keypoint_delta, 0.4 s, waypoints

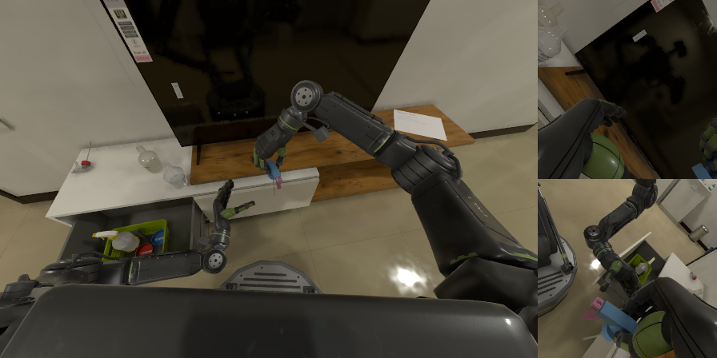R 10 439 345, 5 100 1, -92 5 -39, 14, tips 15 31 125, 21 60 126, 4 60 125, -12 60 121, -27 57 109. L -98 538 312, 71 -11 70, 70 -3 -72, 96, tips 15 12 123, 21 -106 124, 4 -106 125, -13 -107 122, -28 -104 102. Base. Camera 1139, 0 82 57, 100 0 0

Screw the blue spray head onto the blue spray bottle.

R509444502478501495506499503t501522492i498486495m501495497r500498499l500500500 L426506484483532544455538512t500499500i500500500m500500500r500500500 B500500500
